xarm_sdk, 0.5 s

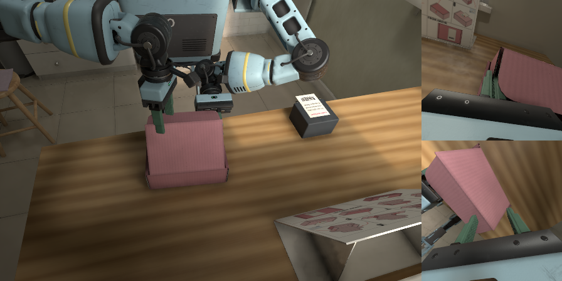R 482 -45 219, 12 2 -99, 95 -30 11, 64. L 448 103 116, 94 6 -34, 9 -99 7, 2. Base. Camera 944 2 683, -63 10 -77, 12 99 3
right.set_servo_cartesian([481.8, -44.6, 219.1, 173.8, -2.9, 72.8])
right.set_gripper_position(495)
left.set_servo_cartesian([448.4, 102.7, 115.6, 168.6, -69.8, 15.9])
left.set_gripper_position(16)
base.move(0.0, 0.0, 0.0)

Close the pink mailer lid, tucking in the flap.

right.set_servo_cartesian([469.2, 23.2, 204.3, 193.3, 0.0, 90.6])
left.set_servo_cartesian([448.6, 102.7, 114.5, 168.8, -69.3, 15.7])
left.set_gripper_position(0)
base.move(0.1, 0.0, 0.0)
